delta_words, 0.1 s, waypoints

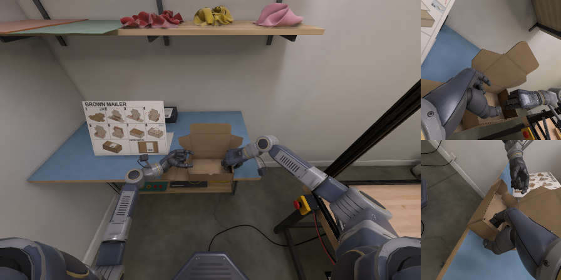R 106 601 404, -1 98 22, -100 0 -1, 24, tips 15 27 124, 24 66 125, 7 66 125, -10 40 67, -21 39 60. L -91 524 397, 99 16 1, 2 -5 -100, 38, tips 15 -10 125, 15 -83 126, 6 -44 74, -10 -40 66, -22 -39 59. Base. Head 0 45. Camera 1439, 0 71 71, 100 0 0

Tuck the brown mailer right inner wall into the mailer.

R down 4 tipright 1 close 1t500499500i501500500m500500500r500501504l500500500 L down 1 tipaway 1 cw 2 tipleft 1 close 7t500492500i500507500m500500500r500500500l500500500 B501500500 E499500
